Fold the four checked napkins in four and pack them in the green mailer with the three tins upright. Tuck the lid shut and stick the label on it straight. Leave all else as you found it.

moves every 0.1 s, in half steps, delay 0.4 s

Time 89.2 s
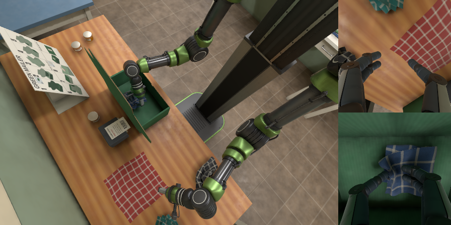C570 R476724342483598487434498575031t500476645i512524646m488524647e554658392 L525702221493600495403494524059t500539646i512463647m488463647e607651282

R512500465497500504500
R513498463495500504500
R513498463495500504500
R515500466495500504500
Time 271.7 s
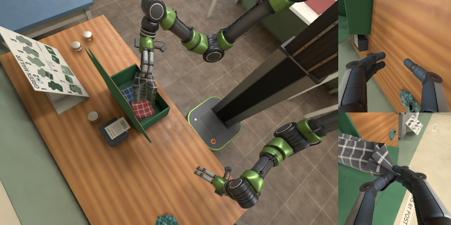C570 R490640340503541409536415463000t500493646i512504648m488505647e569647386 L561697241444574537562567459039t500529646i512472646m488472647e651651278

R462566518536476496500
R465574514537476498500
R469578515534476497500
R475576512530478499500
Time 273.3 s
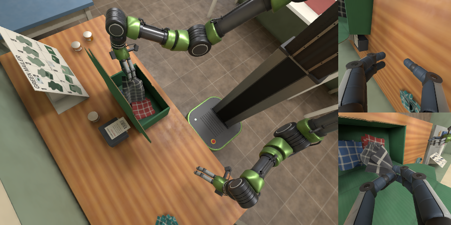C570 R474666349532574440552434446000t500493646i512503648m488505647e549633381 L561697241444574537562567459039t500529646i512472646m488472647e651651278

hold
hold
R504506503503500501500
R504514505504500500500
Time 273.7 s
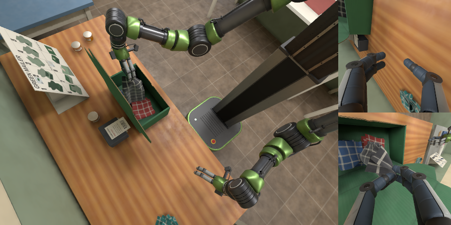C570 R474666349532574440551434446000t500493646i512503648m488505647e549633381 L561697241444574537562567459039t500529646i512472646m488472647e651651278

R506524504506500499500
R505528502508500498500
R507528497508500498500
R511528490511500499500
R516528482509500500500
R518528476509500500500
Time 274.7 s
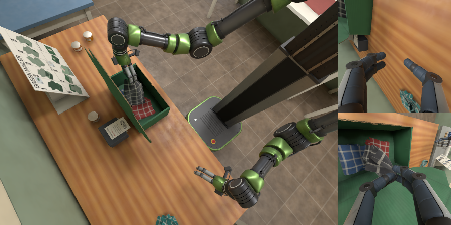C570 R476675347532578446551438440000t500493646i512503648m488505647e552635378 L561697241444574537562567459039t500529646i512472646m488472647e651651278

R523524469512500497500
R523526469510500498500
R525528468507500501500
R525530468505500502500
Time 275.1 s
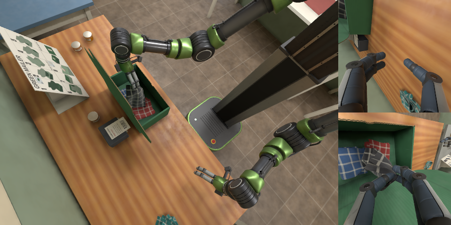C570 R479679343533581452550442436000t500493646i512503648m488505647e554636375 L561697241444574537562567459039t500529646i512472646m488472647e651651278

R527530467504500503500
R525530468504500503500
R527532467504500503500
R527532467
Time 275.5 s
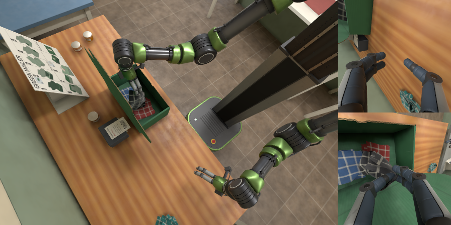C570 R482684338533583456550445433000t500493646i512503648m488505647e556638372 L561697241444574537562567459039t500529646i512472646m488472647e651651278

R526532466504500503500
R528534465
R528534467504500503500
R528532467504500503500
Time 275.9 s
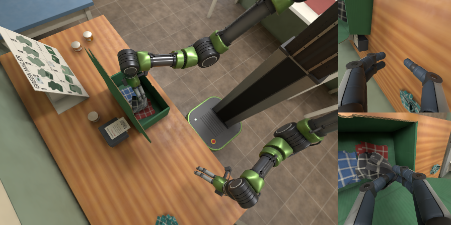C570 R486690332532585457550447432000t500493646i512503648m488505647e560640370 L561697241444574537562567459039t500529646i512472646m488472647e651651278

R524526471504500503500
R522522476502500504500
R514514487
R508506494
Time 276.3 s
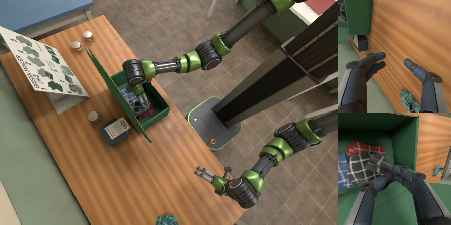C570 R490696326531586459551449431000t500493646i512503648m488505647e563641368 L561697241444574537562567459039t500529646i512472646m488472647e651651278

hold
hold
hold
hold
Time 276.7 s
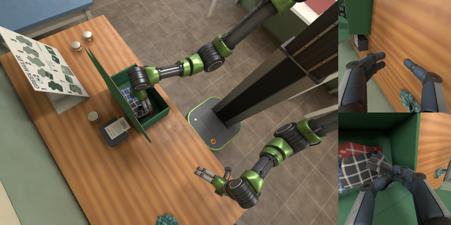C570 R493699323530587460552450431000t500493646i512503648m488505647e565642367 L561697241444574537562567459039t500529646i512472646m488472647e651651278

R495478509497500499500
R490458520495500498500
R481436531490500498500
R476424538488500497500
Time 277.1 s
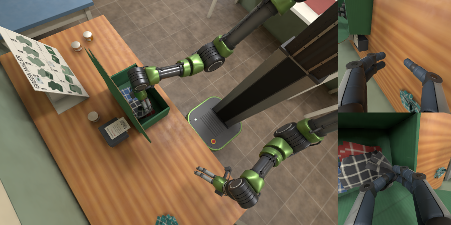C570 R493699323530587460552450431000t500493646i512503648m488505647e565642367 L561697241444574537562567459039t500529646i512472646m488472647e651651278

R472418544486500498500
R471416547483498497500
R471414551481498498500
R468412555479498499500
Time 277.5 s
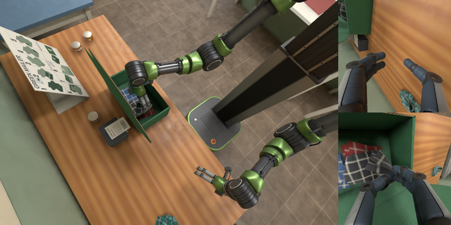C570 R490690327530584456551446433000t500493646i512503648m488505647e563642369 L561697241444574537562567459039t500529646i512472646m488472647e651651278

R466412558479498499500
R465416561478498500500
R461428563480498500500
R462444564483498501500
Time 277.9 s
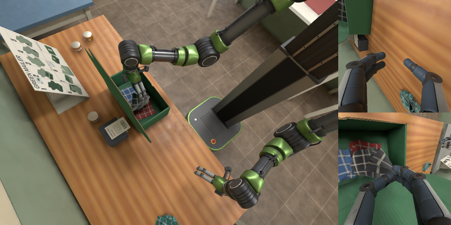C570 R485676335532579448551439439000t500493646i512503648m488505647e559639374 L561697241444574537562567459039t500529646i512472646m488472647e651651278

R460462565
R459476568494500501500
R456488570496500502500
R457492567
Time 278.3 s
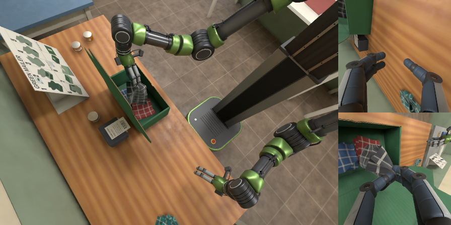C570 R478664345533572439551433447000t500493646i512503648m488505647e552635379 L561697241444574537562567459039t500529646i512472646m488472647e651651278

R463494557
R474496543
R487502524
R499510507503502501500
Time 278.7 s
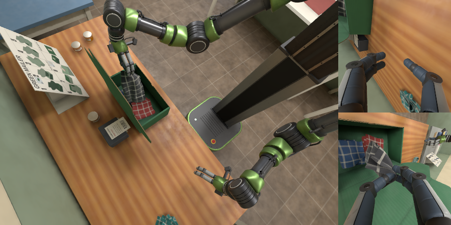C570 R471661356532571437552431450000t500493646i512503648m488505647e546630385 L561697241444574537562567459039t500529646i512472646m488472647e651651278

R508516494505502502500
R513522485
R518522478504500500500
R523522474504500500500
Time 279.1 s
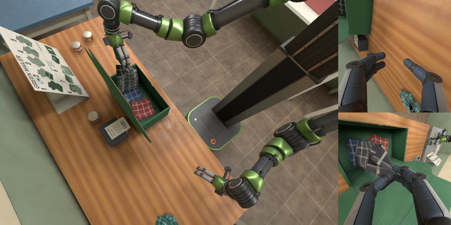C570 R467662362532571437552431449000t500493646i512503648m488505647e543628387 L561697241444574537562567459039t500529646i512472646m488472647e651651278

R528518467504500500500
R531516463504500500500
R532512460
R532510460504500498500
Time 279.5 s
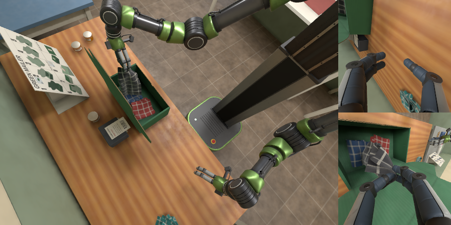C570 R469666359532572439552433447000t500493646i512503648m488505647e546630385 L561697241444574537562567459039t500529646i512472646m488472647e651651278

R531510463504500498500
R529510464504500500500
R528512465506500499500
R527514467506500499500
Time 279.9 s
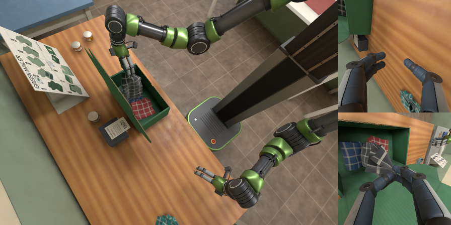C570 R474668353532574440552434446000t500493646i512503648m488505647e550634382 L561697241444574537562567459039t500529646i512472646m488472647e651651278

R525516468508500498500
R525520468508500498500
R524522467508500498500
R524526467509502500500
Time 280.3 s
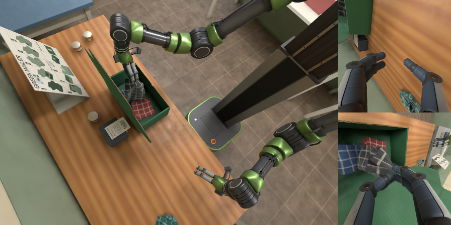C570 R478671347532576443551436443000t500493646i512503648m488505647e553636379 L561697241444574537562567459039t500529646i512472646m488472647e651651278

R526530466509502500500
R527534467512500501500
R527536467511500499500
R527538467512500501500
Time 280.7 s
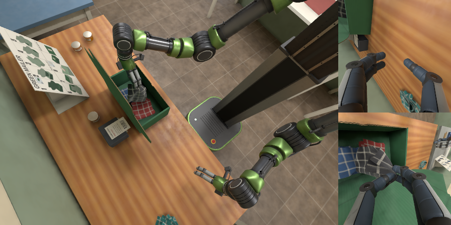C570 R481675342533578446551438440000t500493646i512503648m488505647e556638376 L561697241444574537562567459039t500529646i512472646m488472647e651651278

R528542465510500502500
R529546462510500502500
R529548459508500503500
R529550459508502503500
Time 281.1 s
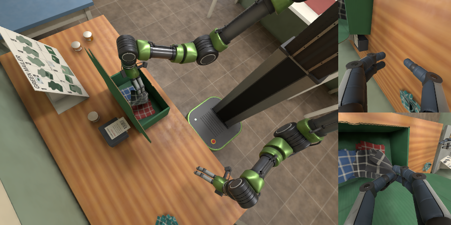C570 R485681336532581451550442436000t500493646i512503648m488505647e559640373 L561697241444574537562567459039t500529646i512472646m488472647e651651278

R530550461508500503500
R528548465508500503500
R523540469508500503500
R519532475
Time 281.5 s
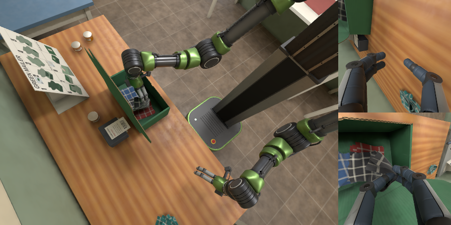C570 R490689330531584455551446433000t500493646i512503648m488505647e563642370 L561697241444574537562567459039t500529646i512472646m488472647e651651278

R515520484
hold
hold
hold
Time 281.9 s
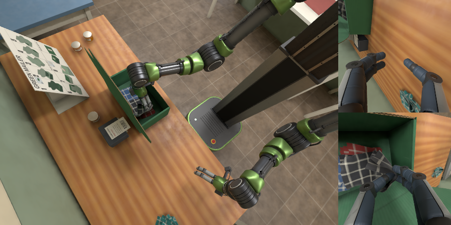C570 R493697324530586459552449431000t500493646i512503648m488505647e566643368 L561697241444574537562567459039t500529646i512472646m488472647e651651278

hold
R494508507
R487516515499500498500
R480528523496500497500
R477532526496500495500
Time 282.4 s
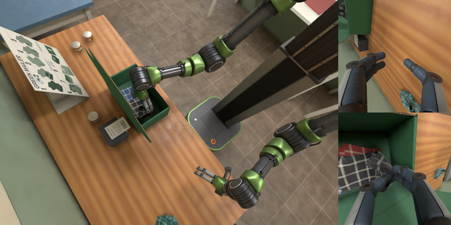C570 R494698323530586460552450431000t500493646i512503648m488505647e567643367 L561697241444574537562567459039t500529646i512472646m488472647e651651278

R474536530494500496500
R472536533494500496500
R472536535494502496500
R469532537494502496500
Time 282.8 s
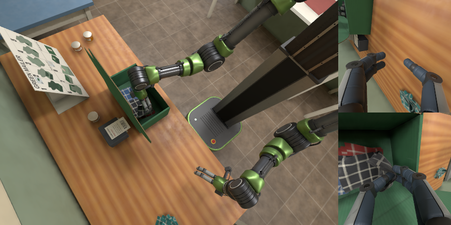C570 R492701326531586459551448431000t500493646i512503648m488505647e564642368 L561697241444574537562567459039t500529646i512472646m488472647e651651278

R468532540494502496500
R464532541494502496500
R467532542494502496500
R466530540494502496500
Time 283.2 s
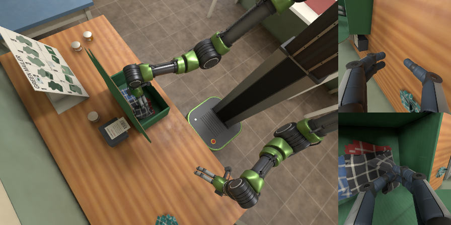C570 R487707331533583456549444433000t500493646i512503648m488505647e559639370 L561697241444574537562567459039t500529646i512472646m488472647e651651278

R472524535
R478518528496502497500
R489510519
R495502509498500501500
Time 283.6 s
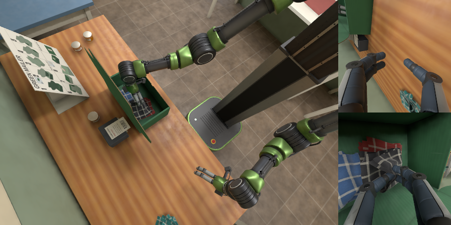C570 R481713337535580452547441435000t500493646i512503648m488505647e550632372 L561697241444574537562567459039t500529646i512472646m488472647e651651278

R502498504
hold
hold
hold
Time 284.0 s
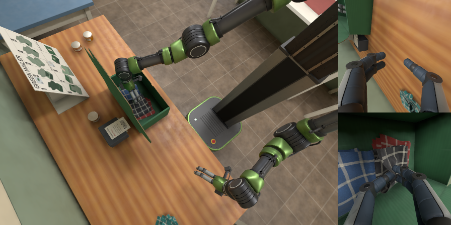C570 R477717342536579450545438436000t500493646i512503648m488505647e543626373 L561697241444574537562567459039t500529646i512472646m488472647e651651278

hold
hold
R506496499
hold
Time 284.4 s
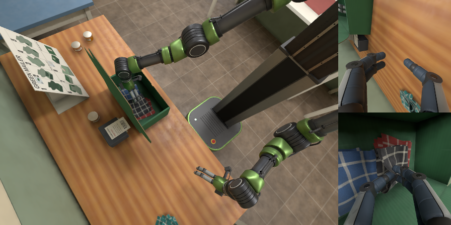C570 R477717342536579450546438436000t500493646i512503648m488505647e543627374 L561697241444574537562567459039t500529646i512472646m488472647e651651279

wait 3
R503498501t500512495
R503502501t500509496i500494496m500495497
R503504501t500500498i500503498m500502499
R503506501t500499499i500504499m500502500
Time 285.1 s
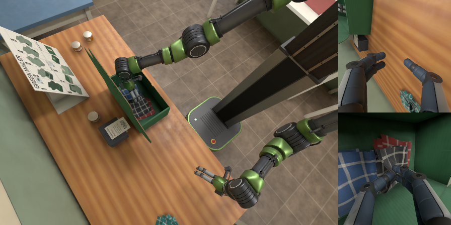C570 R478717342536579450546438436000t500493646i512503648m488505647e544627374 L561697241444574537562567459039t500529646i512472646m488472647e651651278

R504508503t500490500i500511500m500510500
R504508503t500494500i500507500m500506500
Rt500490500i500510500m500510500
R502502504t500495500i500506500m500506500
R497500508i500504500m500504500
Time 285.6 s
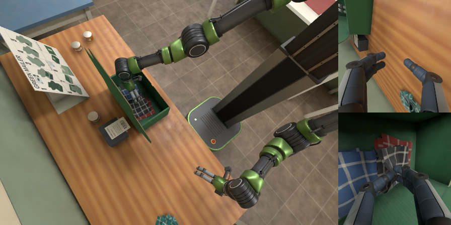C570 R477718342536579450546438436000t500492645i512507646m488507646e542626373 L561697241444574537562567459039t500529646i512472646m488472647e651651278

R492498515
R487492524503500501500e453438503
R486488531504500503500e468458506
R490490525e490482507
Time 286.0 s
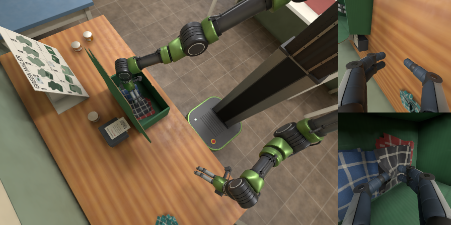C570 R477719342536579450546438436017t500482645i512516647m488517646e540623373 L561697241444574537562567459039t500529646i512472646m488472647e651651278

R496492515e500496504
Re501498502
R505494502
hold
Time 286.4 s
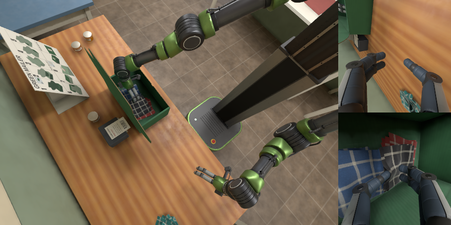C570 R474719346536579451546439436018t500482645i512517647m488517646e534616374 L561697241444574537562567459039t500529646i512472646m488472647e651651278

hold
hold
hold
R503488501504500503500t500498500i500502500m500502500
